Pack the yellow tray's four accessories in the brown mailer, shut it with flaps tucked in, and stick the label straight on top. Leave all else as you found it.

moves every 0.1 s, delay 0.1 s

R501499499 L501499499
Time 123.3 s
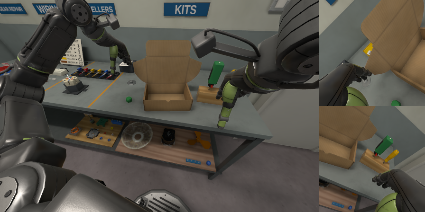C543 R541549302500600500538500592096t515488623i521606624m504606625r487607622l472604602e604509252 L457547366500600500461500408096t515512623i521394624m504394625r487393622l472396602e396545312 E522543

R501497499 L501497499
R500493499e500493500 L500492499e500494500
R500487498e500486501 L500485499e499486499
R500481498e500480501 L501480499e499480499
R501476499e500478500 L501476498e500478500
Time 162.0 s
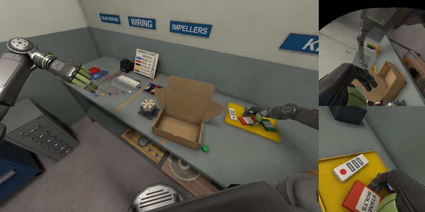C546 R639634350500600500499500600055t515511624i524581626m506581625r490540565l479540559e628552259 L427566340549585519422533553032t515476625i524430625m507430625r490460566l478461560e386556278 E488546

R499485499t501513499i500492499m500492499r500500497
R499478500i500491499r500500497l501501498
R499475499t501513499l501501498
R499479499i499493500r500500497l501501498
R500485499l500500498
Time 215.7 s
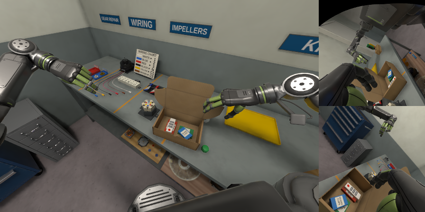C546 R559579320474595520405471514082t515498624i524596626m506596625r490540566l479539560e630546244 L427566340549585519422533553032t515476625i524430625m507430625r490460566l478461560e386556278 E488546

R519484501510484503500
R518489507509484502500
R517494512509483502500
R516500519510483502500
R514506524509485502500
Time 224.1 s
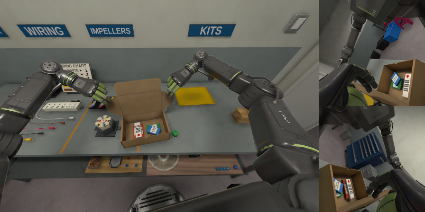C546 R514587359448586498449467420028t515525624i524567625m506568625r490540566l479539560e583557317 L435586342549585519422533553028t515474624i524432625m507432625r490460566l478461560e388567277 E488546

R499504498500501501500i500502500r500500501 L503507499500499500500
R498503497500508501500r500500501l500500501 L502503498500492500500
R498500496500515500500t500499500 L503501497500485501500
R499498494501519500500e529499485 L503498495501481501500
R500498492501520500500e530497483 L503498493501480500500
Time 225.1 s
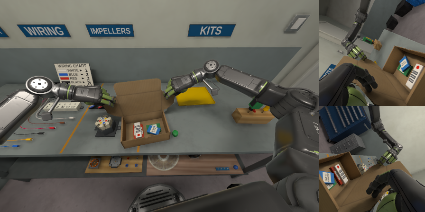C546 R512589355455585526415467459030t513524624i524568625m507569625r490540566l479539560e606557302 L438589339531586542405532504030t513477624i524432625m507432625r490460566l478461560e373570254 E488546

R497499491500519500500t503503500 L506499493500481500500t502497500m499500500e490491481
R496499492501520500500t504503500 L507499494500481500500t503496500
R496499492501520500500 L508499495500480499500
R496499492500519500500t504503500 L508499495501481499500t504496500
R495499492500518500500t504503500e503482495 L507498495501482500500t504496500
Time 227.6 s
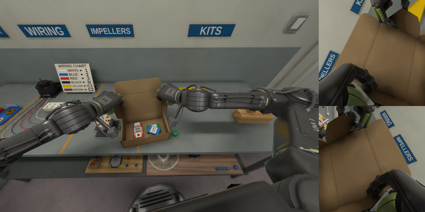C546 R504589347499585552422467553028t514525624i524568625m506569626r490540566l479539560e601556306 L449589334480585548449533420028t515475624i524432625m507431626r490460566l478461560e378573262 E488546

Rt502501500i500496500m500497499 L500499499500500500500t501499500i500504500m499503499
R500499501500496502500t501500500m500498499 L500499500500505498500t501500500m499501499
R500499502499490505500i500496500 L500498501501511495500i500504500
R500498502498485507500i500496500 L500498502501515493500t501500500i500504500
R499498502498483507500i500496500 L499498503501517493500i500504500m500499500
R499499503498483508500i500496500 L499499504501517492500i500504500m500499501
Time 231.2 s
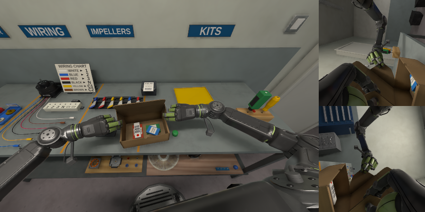C546 R507604330425548545434452442001t513537622i524552625m505555622r490543556l478541551e615587275 L453604318551548571417549527001t514463622i524450625m506446622r490457556l478458551e376592225 E488546

R501524489514497504500e491530477 L505525490515502503500
R500518492510497503500e491522484 L505518494510502502500
Re495511494 L504509497504502501500
Ri492480490
hold
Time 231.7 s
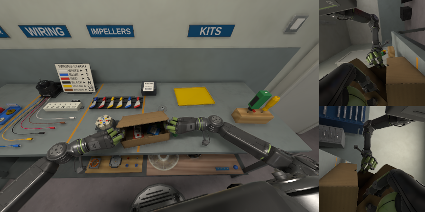C546 R508612328423535554436461434001t513538621i526553626m505555622r490543556l478541551e612596267 L453612315549536579415539535000t512463622i523449626m506446622r490457556l478458551e379598219 E488546

Rt506524490 Lt507475489
Rt503512496i496491497m500497499 Lt504488496i498509497m499503499
R500501497t500499500i501501501m500501500e497503500 L502500499t500501500i500499500m500499500
R500501496t500498500i501503500m500502500e496505498 Lt500502500i500498500m500498500
R500500496t500496500i501503500m500504500e497505498 L502500499t500504500i500495500m501496500
R504498495t502488501i500516499m500513501r500498502l500499501e500503495 L499497494t501512501i500484499m501487501r500502502l500501501
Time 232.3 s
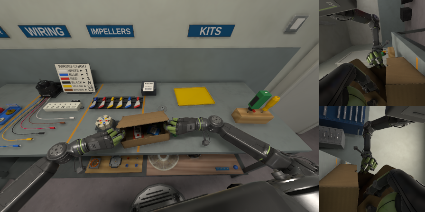C546 R508612327423536552437460434007t511535622i526556626m505558622r490543556l478541551e612598266 L453612315550536579415539536006t511465622i523445626m506443622r490457556l478458551e379598219 E488546

R511493491t504471502i501527499m500526503r500499504l500499503e504500488 L493493487499501500500t503528502i500473499m500475503r500501504l500501503e497494487
R522488493497500497500t503463502i500529500m500534503r500498507l501497504e514486488 L489487483495499501500t504539501i500468500m500465503r500502507l501503504e491484483
R531484498493502493500t502464500i499532499m501535502r500499506l501499505 L488479483490495502500t503537500i500466500m499465503r500501506l501501505e482467485
R531483507490504490500t500479500i497521500r500500504 L489474485486493502500t501521499m500476500r500501503e476453490
R525484517489505488500t500490499i497512499r500500502l500500503 L490473488484493502500r500500502l500500503
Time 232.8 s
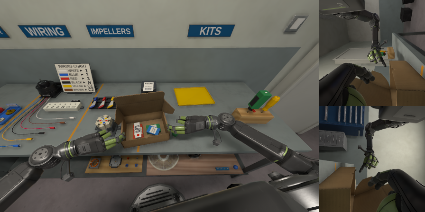C546 R520607326428547550432460439093t515492624i526598626m506601626r490541563l479539557e620586263 L448604307545548575413542526095t515510624i523401626m507400626r490459563l479461556e372584213 E488546

R515488528489505487500i498506499r500500502e504478522 L491473490484493503500i501495499m500496499r500500502
R506491537488505487500l500500502e491497531 L492473491484492503500l500500502
R499493542488505488500r500500502e483505538 L494473493484492503500r500500502l500500502
R497493543488505488500r500499501 L497472495484493502500
R494493541488505488500 L500471498484493502500
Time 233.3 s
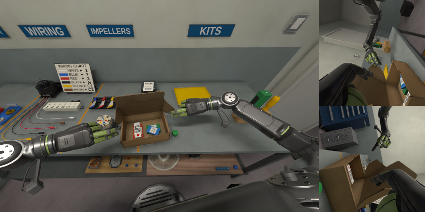C546 R525603345446573542418466454096t515489623i524603625m506604626r490541566l478539559e615582280 L444591302532571562409540500096t515510623i524398625m507396625r490459565l478461559e365556212 E488546

R490495536489505488500 L502472499484493502500
R484497530489505488500 L503472502485492502500
R477499525489505488500 L505472503484491502500
R470501520489506488500 L507471504483491502500
R463504513489506487500 L509471505483491502500
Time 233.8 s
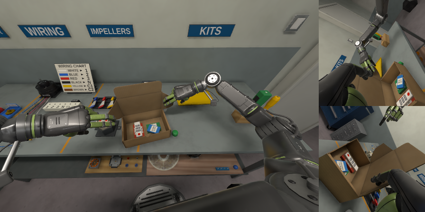C546 R515603360467590528408477468096t515489623i524603625m507605626r490540566l478539559e598581301 L446576302520588542408532477096t515510623i524398625m507396625r490459566l478461560e365566227 E488546

R459506509488505487500m499500499 L516473505484491502500
R457506507488505488500 L525477507484492502500
R456507505489505488500e453488527 L535483509485493502500
R455508504489505487500 L545490511487494502500
R456514499489502487500m500500501r499501502 L549496512490494501500
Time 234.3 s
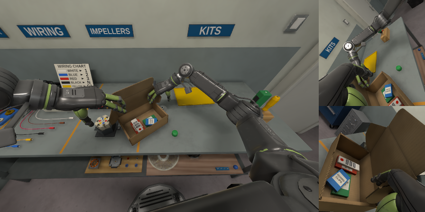C546 R494604366487599509402489483096t515489623i524603625m506605624r491539565l478539559e573576316 L460567306511598517411518457096t515510623i524398625m507396625r490459566l478461560e375566262 E488546

R461518494491499487500r499501502 L546499512491495500500
R495499498500500499500t500502501i500499500m501496501 L481500494502502499500 B500500500
R503500495504498500500m501494501
Rm500494501 L478499490504501499500
R497499495r499502502
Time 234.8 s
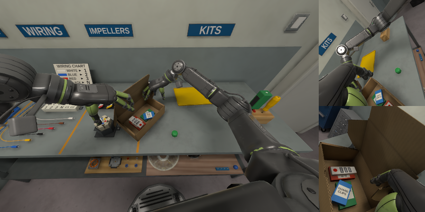C546 R491601368486599505401486490094t515491624i524598627m507602625r490540565l478539559e571575318 L463567306511598516412517456096t515510623i524398625m507396625r490459566l478461560e378565265 E488546

L504499501
R501504498
R500501497r499501502
Rm499500500
hold
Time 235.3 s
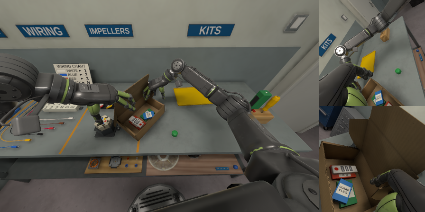C546 R491602368488599505401489489093t515492624i524598627m507601626r490540566l478539559e569574318 L463567306511598516412517456096t515510623i524398625m507396625r490459566l478461560e378565265 E488546

hold
hold
R504503496499500500500t500496499i500508498m500505500
R508505494498502500500m500506500
R510505494498503500500m500506499
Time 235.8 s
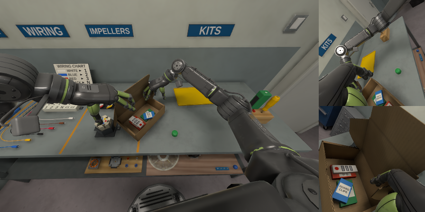C546 R492603367489599504401489490096t515490624i524600626m506604626r490540566l478539559e570574318 L463567306511598516412517456096t515510623i524398625m507396625r490459566l478461560e378565265 E488546

R511504494498503501500
R511504495498503501500
R511503496497504501500
R511502497497504501500r500501502
R511502496498504502500m500499500
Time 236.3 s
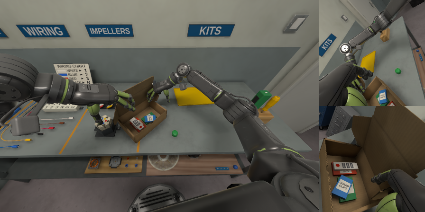C546 R498606366488599501401488499096t515488623i523604625m506609625r490540566l478539559e576577315 L463567306511598516412517456096t515510623i524398625m507396625r490459566l478461560e378565265 E488546

R511503496498504502500m500499501
R512504496498505501500m499498501r500501501
R511503497498505501500
R510503497497504501500m499498500r500501500
R507502498
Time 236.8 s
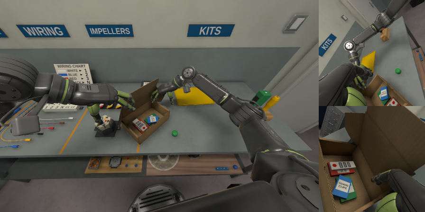C546 R504608364487599498401487508096t515488623i523604625m506607625r490541568l478539559e583579312 L463567306511598516412517456096t515510623i524398625m507396625r490459566l478461560e378565265 E488546

hold
R501502499499500501500
Rr499500499
Rr499499499
R502501499499499500500
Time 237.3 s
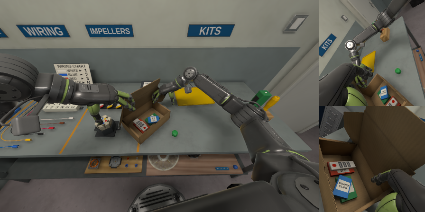C546 R504608364486599498401486509096t515488623i523604625m506606625r490542567l478539559e584579311 L463567306511598516412517456096t515510623i524398625m507396625r490459566l478461560e378565265 E488546

R504500501501494498500
R507499504502488497500r500499498
R508497506503485496500r500499498
R509496508504484495500
R509495508505484496500m501501500
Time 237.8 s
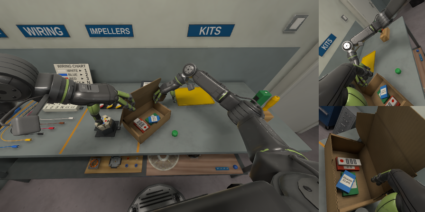C546 R508608367493600501401493487096t515488623i523604625m506606625r490540565l478539559e579576315 L463567306511598516412517456096t515510623i524398625m507396625r490459566l478461560e378565265 E488546

R510494507505485496500
R511493504503488497500
R512493502502492497500r500500501
R513493500502494498500
R514492499502496499500e507491500
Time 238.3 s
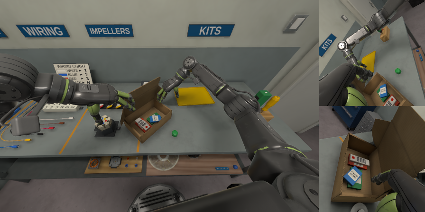C546 R514605370498600507406500467096t515488623i523604625m507607625r490540566l478539559e576572317 L463567306511598516412517456096t515510623i524398625m507396625r490459566l478461560e378565265 E488546

R515492498501497499500e508492499
R515492498501496499500
R513493498501496499500
R512493499501497499500
R507495499
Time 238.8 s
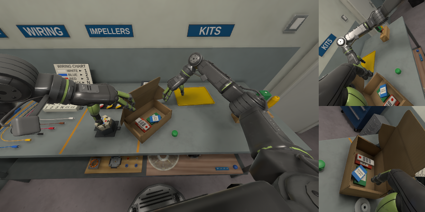C546 R521601370499600509408502461096t515488623i523604625m507607625r490540566l478539559e580569316 L463567306511598516412517456096t515510623i524398625m507396625r490459566l478461560e378565265 E488546

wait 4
R500499498
hold
hold
hold
R500498495502498501500t500512501i500488500m500488500 L501504500501499501500t500484501i500510500m500512500
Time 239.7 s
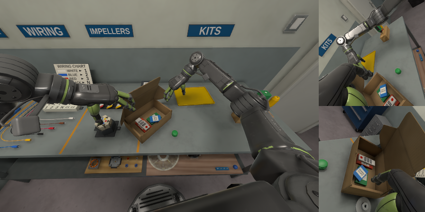C546 R522601369499600509408502461096t515488623i523604625m507607625r490540566l478539559e580569316 L463567306511598516412517456096t515510623i524398625m507396625r490459566l478461560e378565265 E488546

R501498491504495501500 L502510501501498502500
R502497489505494502500t500513501i500489500m500488500 L503514502501497503500t500486501i500510500m500511500
R501497489505494502500t500512500i500490500m500488500 L504516504501496504500t500488500i500509499m500512500
R501498489506493502500t500513500i500488500m500488500 L504519505501495505500t500487500i500511500m500512500
R500499490506493502500t500512500i500489500m500488500 L504522505501495506500t500487500i500511500m500512500
